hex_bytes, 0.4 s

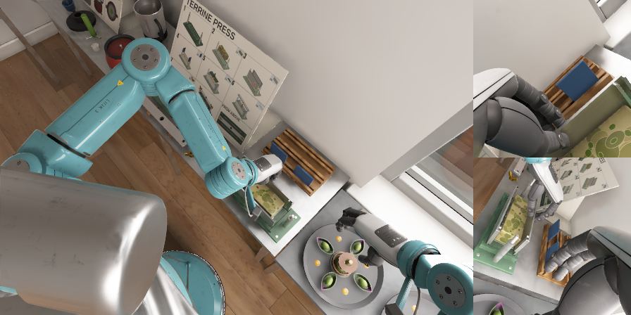R 255 585 92, 0 100 0, -39 0 92, 55, tips 15 12 124, 24 81 125, 6 82 125. L 97 691 274, 10 99 7, -75 12 -65, 0, tips 15 -40 125, 23 -55 125, 6 -54 125. Base. Camera 788, 2 90 44, 100 -2 0

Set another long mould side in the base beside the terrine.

8008008008008008006C980080080080080080080080080080481B86E8267EF803FFF800800800800800800800800800800800800
